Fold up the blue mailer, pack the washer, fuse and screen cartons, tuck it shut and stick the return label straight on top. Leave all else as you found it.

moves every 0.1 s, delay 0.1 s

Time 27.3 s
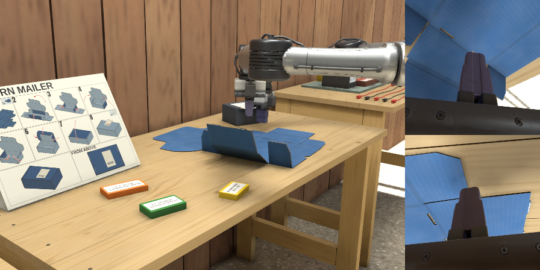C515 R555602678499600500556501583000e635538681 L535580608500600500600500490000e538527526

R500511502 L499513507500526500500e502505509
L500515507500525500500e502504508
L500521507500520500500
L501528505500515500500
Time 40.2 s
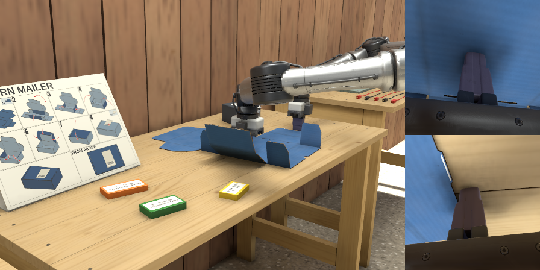C515 R591611681500600500557500582000e666538698 L535611612500600500583500444000e541543533

R496500493
R498499494
R499497496
R499493496
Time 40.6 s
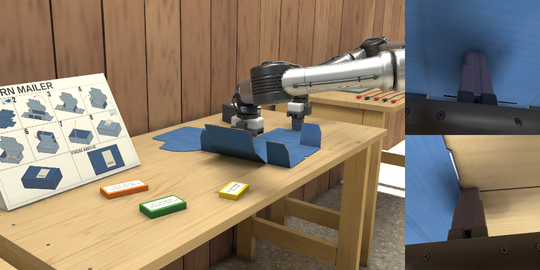C515 R590611680500600500557499582000e665538697 L535611612500600500583500444000e541543533

R498490495
R497485493
R495481491
R493478487
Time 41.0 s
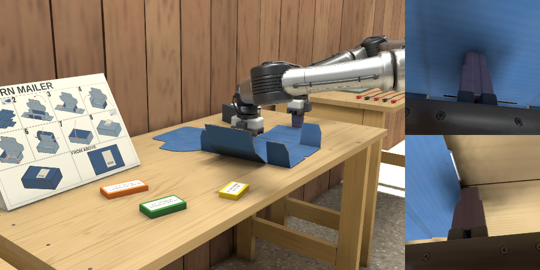C515 R589607679501600501557499582000e665536697 L535611612500600500583500444000e541543533

R491478484
R491482485e492491498
R494488488e493492498
R502496500e503497501
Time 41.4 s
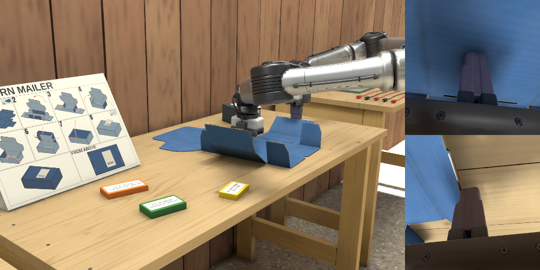C515 R587598676501600501557499582000e663532697 L535611612500600500583500444000e541543533

R511505513499500501500e513500504
R516516519
R515523517
R509528510
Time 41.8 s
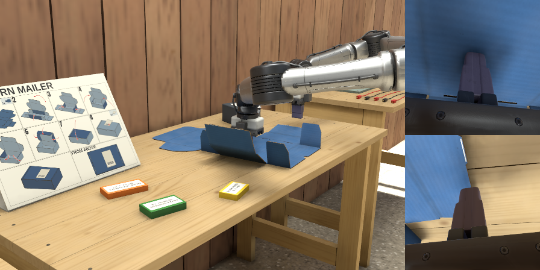C515 R588598678500600500557500582000e666532698 L535611612500600500583500444000e541543533

R503526502
R496517493
R492506488
R493495489
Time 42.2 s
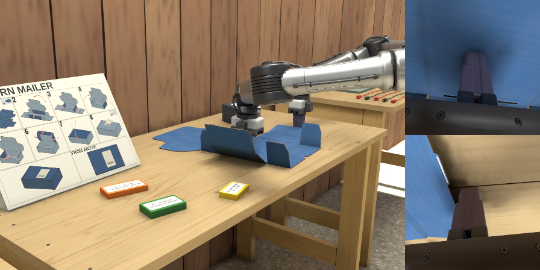C515 R590609681500600500557500582000e666537698 L535611612500600500583500444000e541543533

R495486491
R494477489
R492470487
R490467483e490482498
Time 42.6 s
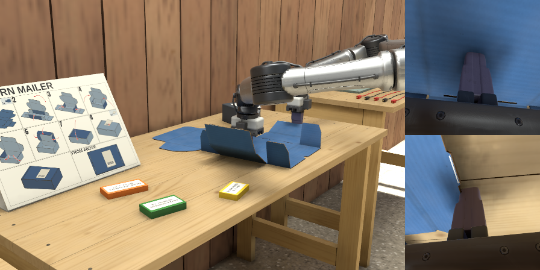C515 R588604678500600500557500582000e664535697 L535611612500600500583500444000e541543533

R488468481
R485468477
R482470473
R479473470
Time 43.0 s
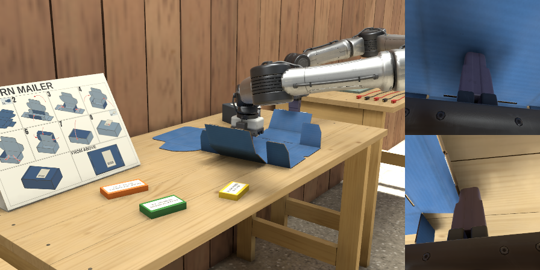C515 R583590670500600500557500582000e659528696 L535611612500600500583500444000e541543533

R477478467
R475483464
R474488462e465490481
R473495460
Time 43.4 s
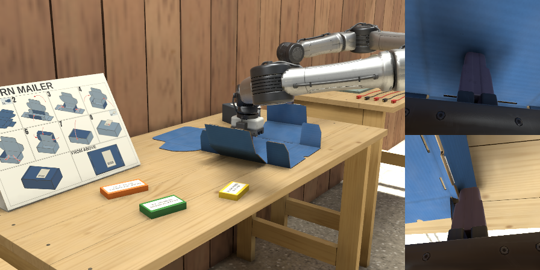C515 R574580657500600500557500582000e648525690 L535611612500600500583500444000e541543533

R472501460
R473509461
R476511465
R487497480
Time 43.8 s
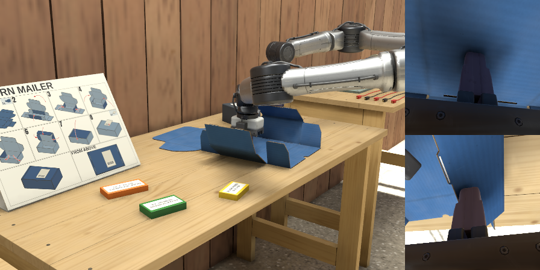C515 R562580640500600500557500582000e633524680 L535611612500600500583500444000e541544533

R499478496
R507464509e509478506
R511464512500499500500
R510477505500496500500
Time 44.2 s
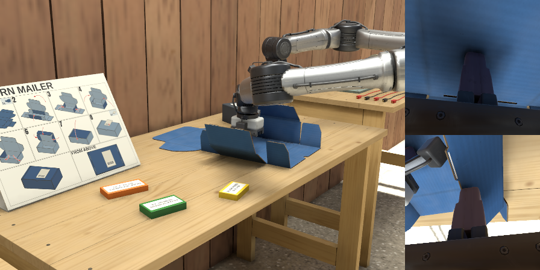C515 R560573636500600500557500582000e630521678 L535611612500600500583500444000e541543533

R510496496500491500500
R511508486500484500500
R514512481500478500500
R517513478500475499500
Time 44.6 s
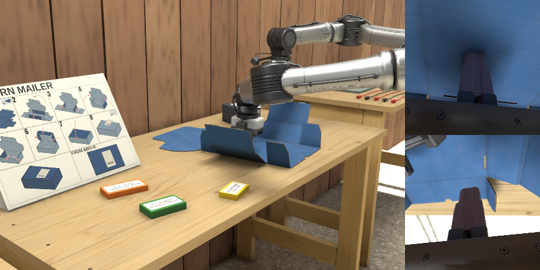C515 R564568635499600500546500589000e633518680 L535611612500600500583500444000e541543533

R518512478500474499500
R517513477500474500500e497504498
R517513477500474500500e497505498
R517513477500474500500e497505498
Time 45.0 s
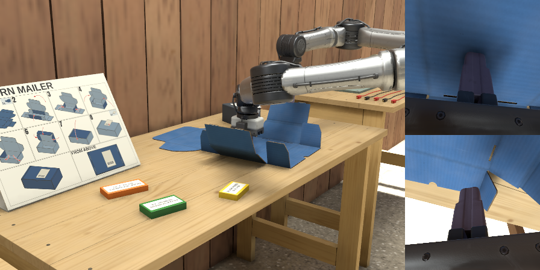C515 R570573627500600500515500599000e632521680 L535611612500600500583500444000e541543533

R517513478500474499500e496505497
R517512478500474499500
R517512477499474500500
R517513477499474500500
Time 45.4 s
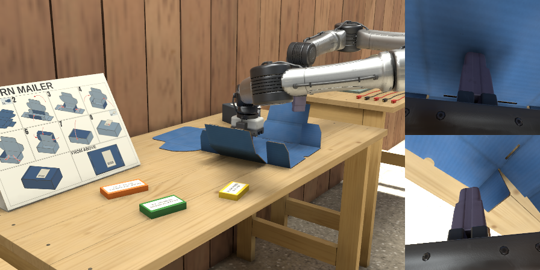C515 R577579617500600500472500596000e631523678 L535611612500600500583500444000e541544533

R517516478500475500500
R516522479500476500500
R515529479500476500500
R513537480500478499500
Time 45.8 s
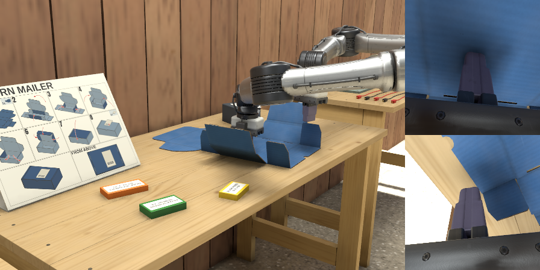C515 R584586608499600500439500579000e628527676 L535611612500600500583500444000e541544533

R512542482500480499500e490521489
R509539487500486500500
R505529493500493500500
R502516498500498500500
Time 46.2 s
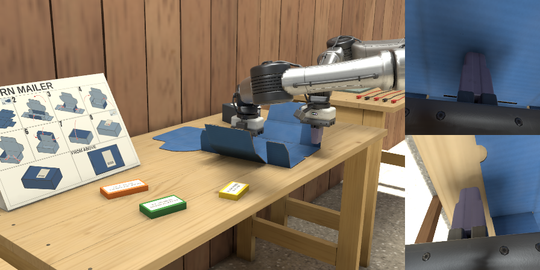C515 R589600601500600500420500560000e624536672 L535611612500600500583500444000e541543533

R502505500
R502501500
hold
R501501500
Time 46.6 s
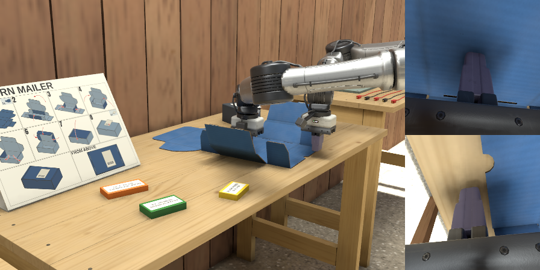C515 R589606600500600500418500557000e624539671 L535611612500600500583500444000e541543533

R501506500
R501512500
R501513500
R501510500
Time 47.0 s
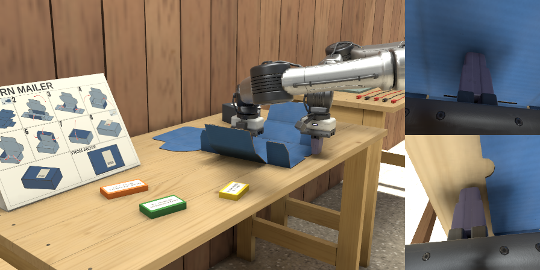C515 R589609600500600500418500557000e624540671 L535611612500600500583500444000e541543533

R500507501
R498504502
R495501504
R494500506
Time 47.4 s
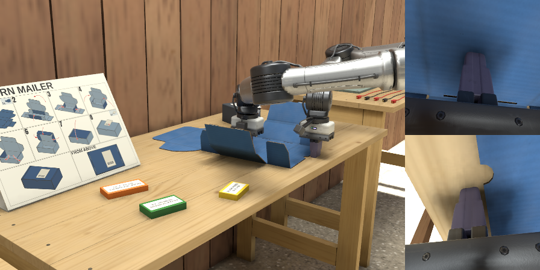C515 R588611600500600500418500557000e624542670 L535611612500600500583500444000e541543533

R496500504
R498499502
R498495502
R498490502
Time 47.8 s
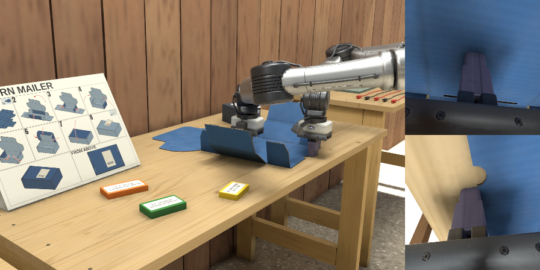C515 R587611601501600499418501557000e624542671 L535611612499600500583501444000e541543533

R496485503
R494482505
R491478507
R487475509
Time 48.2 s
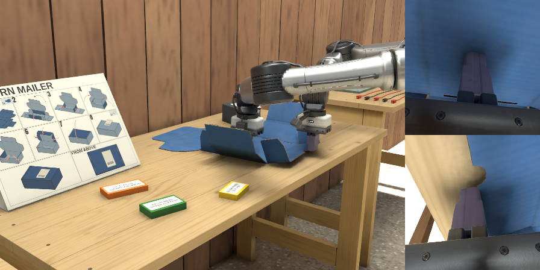C515 R586605602501600500418501557000e624539671 L534611612499600500583501445000e541543533

R483476511
R482479512500500502500
R488482508e501487502
R496485502501500502540e500486501
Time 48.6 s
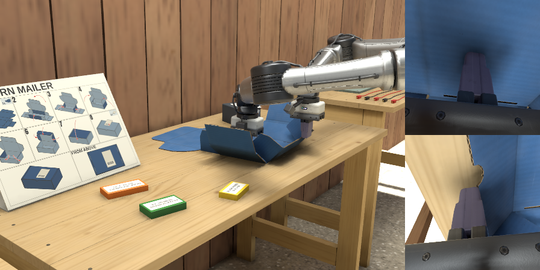C515 R581596606501600500417501556000e625534672 L534611612499600500583501445000e541543533

R503491497504500506540
R506499496507500511540
R505506497509500513540
R503509499509500513540
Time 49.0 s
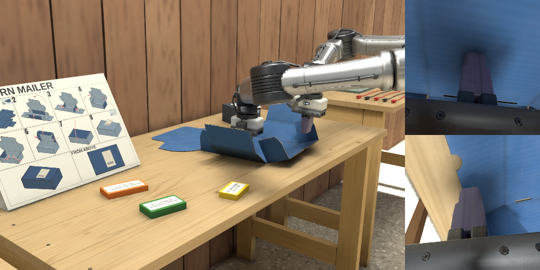C515 R581593605490599506418488556003e624529672 L534611612499600500583501445000e541543533

R502513500507500509540
R501517501504500504534
R498521502
R496522503
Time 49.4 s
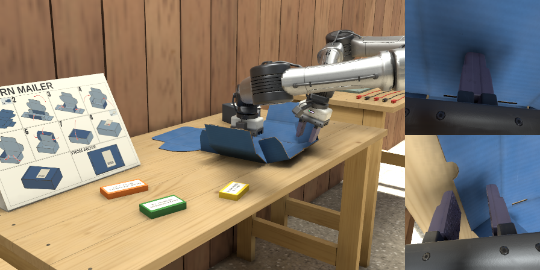C515 R581599606479597515420474554039e623530671 L534611612499600500583501445000e541543533

R496516504
R496508504
R495499505
R494494505
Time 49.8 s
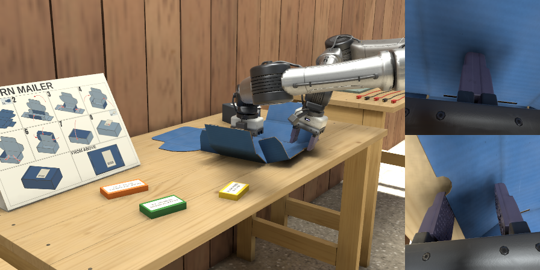C515 R578604607479597514420475554051e623535670 L534611612499600500583501445000e541543533

R491490507499501499500
R489488508498501497460
R488491510496500495460
R488495510494500492460
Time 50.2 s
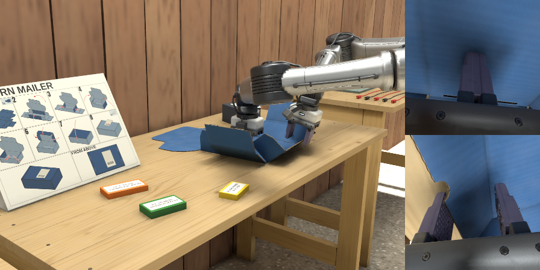C515 R574600610483598512419479555051e623532671 L534611612499600500583501445000e541543533

R489502510493501491500e501501501
R490506508493501491500
R493510506494501492460
R496510504496500494466 L503508498499500499540
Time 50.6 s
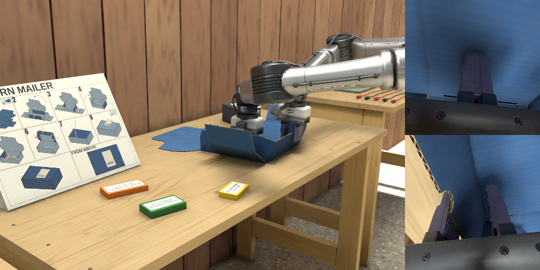C515 R570601613495600502417495556029e624533671 L534611612499600500583501445000e541543533

R499507502498500496500 L503500498499500499540
L503489498500500500540
R501501500 L502470499500500500540
L499455500500500500540
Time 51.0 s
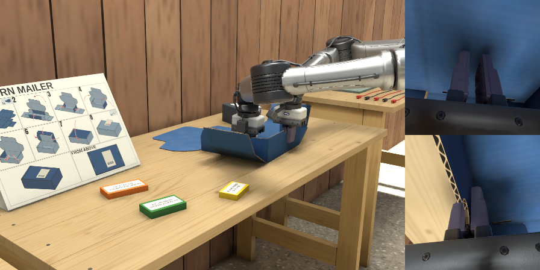C515 R569603614499600500417499556003e623535671 L535608612500600500583500445017e541543533

L493454500500500500540
L486462498500500500540
L472476497500501500540
L459488497500501500540
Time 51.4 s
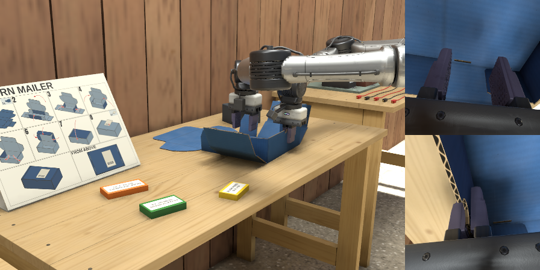C515 R569603614499600500417499556002e623535671 L531590611500600500583500445053e540534531

L452496496e501496506
L451498496
L457498496
L467499497
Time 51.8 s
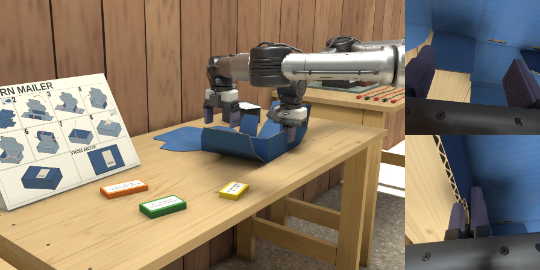C515 R569603614499600500417499556002e624536671 L511588609500600500583500444088e540532533

L482500499
hold
L499501500
hold
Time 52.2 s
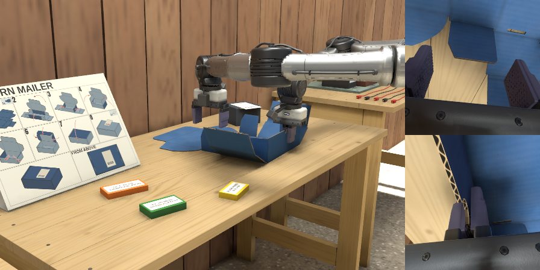C515 R569603614499600500417499556002e623536671 L505587609500600500583500444088e541533536

hold
L501500500
hold
R501502500 L501504500
R501503500 L501511501500501500500
L502519502
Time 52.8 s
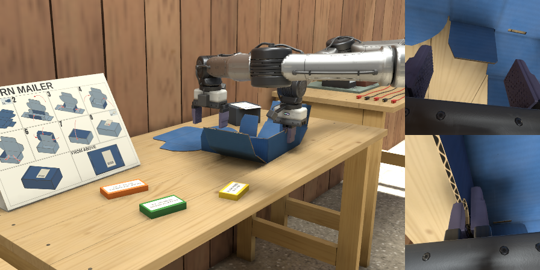C515 R569603614499600500417499556002e624535671 L505588609500600500583500444088e541533536

L502525501
L501526500
L500523500
L502516498
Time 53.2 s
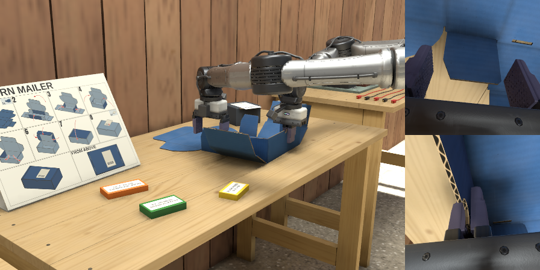C515 R569603614499600500417499556002e623536671 L505597609500600500582500443088e542538537

L506507495e497499495
L508500493
L509496494
L510493494
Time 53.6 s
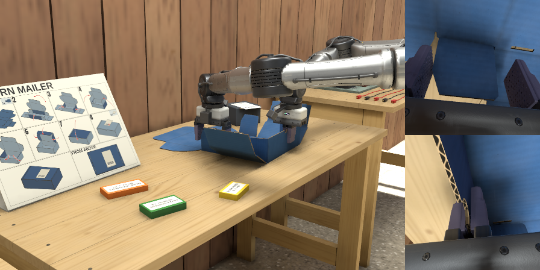C515 R569603614499600500417499556002e624535671 L506601608500600500582500443088e541539535

L512488493499500499500
L513485493
L515486492
L517489490
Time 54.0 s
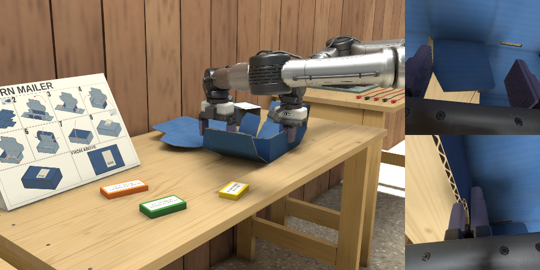C515 R569603613500600500416500554002e624535671 L511596606499600500582501443089e540536530

L518492489
L519494488
L520497488
L521499487
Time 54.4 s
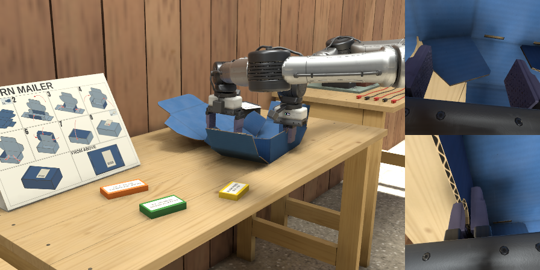C515 R569603613500600500416500554002e624536671 L517591602498600500582502443089e538534524

L521501487
L521504487e498497488
L520507488e499500488
L521510488e499505490
